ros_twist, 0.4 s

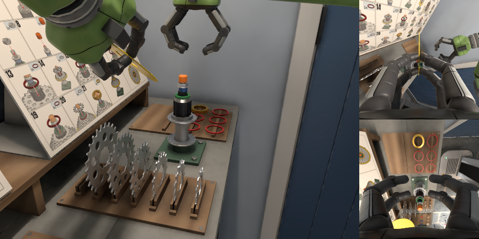R 515 -182 177, 0 0 -100, -100 0 0, 37, tips 18 -26 130, 18 26 131, -18 26 131, -18 -26 131. L 579 58 225, 15 -88 -46, -49 -47 74, 0, tips 18 5 146, 18 -6 145, -18 -6 145, -18 6 145. Base. Camera 397 434 300, 22 -89 -41, -97 -24 2

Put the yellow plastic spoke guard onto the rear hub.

right_twist: {linear: {x: 0.000, y: 0.000, z: 0.000}, angular: {x: 0.00, y: 0.00, z: 0.00}}
right_gripper: {position: 0.037}
right_thumb: {thumb_x: 0.000, thumb_y: 0.000, thumb_z: 0.000}
right_index: {index_x: 0.000, index_y: 0.000, index_z: 0.000}
right_middle: {middle_x: 0.000, middle_y: 0.000, middle_z: 0.000}
right_ring: {ring_x: 0.000, ring_y: 0.000, ring_z: 0.000}
left_twist: {linear: {x: -0.087, y: -0.071, z: -0.008}, angular: {x: -0.44, y: 0.54, z: 0.65}}
left_gripper: {position: 0.000}
left_thumb: {thumb_x: 0.000, thumb_y: 0.000, thumb_z: 0.000}
left_index: {index_x: 0.000, index_y: 0.000, index_z: 0.000}
left_middle: {middle_x: 0.000, middle_y: 0.000, middle_z: 0.000}
left_ring: {ring_x: 0.000, ring_y: 0.000, ring_z: 0.000}
cmd_vel: {linear: {x: 0.000, y: 0.000}, angular: {z: 0.000}}
